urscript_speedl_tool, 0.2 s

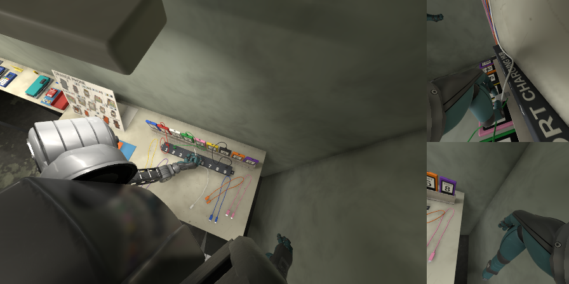R 231 715 -212, -1 100 -1, 80 1 60, 96, tips 15 -12 123, 21 106 124, 4 106 125, -13 107 122. L -101 899 222, 39 25 89, -92 7 38, 4, tips 17 -34 105, 18 -61 108, 7 -45 63, -10 -43 56. Base. Camera 972, 0 95 31, 100 0 0

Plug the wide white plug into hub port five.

speedl(in_tool([0.000, 0.000, 0.000, 0.00, 0.00, 0.00]), a=5) # right
rq_move(0) # right
set_thumb([0.000, 0.000, 0.000]) # right
set_index([0.000, 0.000, 0.000]) # right
set_middle([0.000, 0.000, 0.000]) # right
set_ring([0.000, 0.000, 0.000]) # right
speedl(in_tool([0.023, 0.003, 0.012, 0.11, -0.06, 0.11]), a=5) # left
rq_move(255) # left
set_thumb([0.000, 0.000, 0.000]) # left
set_index([0.000, 0.000, 0.000]) # left
set_middle([0.000, 0.000, 0.000]) # left
set_ring([0.000, 0.000, 0.000]) # left
set_base([0.000, 0.000, 0.00])
